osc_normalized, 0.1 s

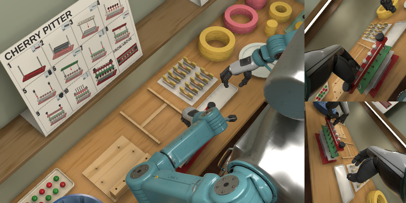R 323 -308 202, 5 5 -100, 78 62 7, 37, tips 15 21 124, 24 73 125, 7 73 125. L 330 -57 186, 0 0 -100, -96 28 0, 0, tips 21 -44 81, 17 -47 124, 6 -44 75. Base. Camera -44 588 1383, 38 -44 -82, -76 -65 0

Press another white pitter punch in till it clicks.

[0.000, 0.000, 0.000, 0.000, 0.000, 0.000, 0.23, 0.000, 0.000, 0.000, 0.000, 0.000, 0.000, 0.000, 0.000, 0.000, 0.000, -0.044, 0.005, 0.000, 0.000, 0.000, 1.00, 0.000, 0.000, 0.000, 0.005, 0.017, -0.004, 0.000, 0.000, 0.000, 0.000, 0.000, 0.000]
